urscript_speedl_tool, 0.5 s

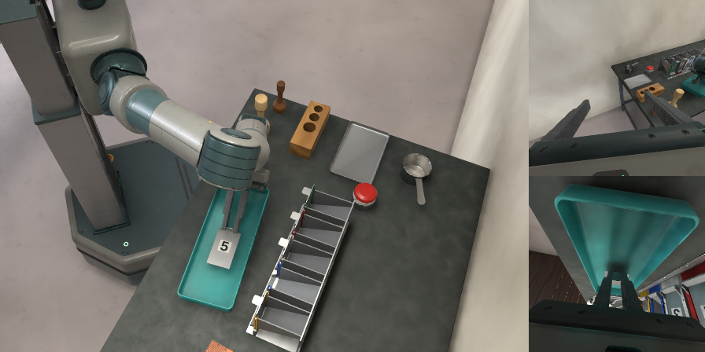R -55 1207 601, -20 71 -68, 96 0 -29, 19. L 97 928 1272, 65 50 -58, -65 -3 -76, 128. Camera 2051, 2 85 53, 100 -3 0

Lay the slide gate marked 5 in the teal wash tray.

speedl(in_tool([0.019, 0.000, 0.021, 0.01, -0.01, 0.00]), a=5) # right
rq_move(255) # right
speedl(in_tool([0.000, 0.000, 0.001, 0.00, 0.00, 0.00]), a=5) # left
rq_move(0) # left
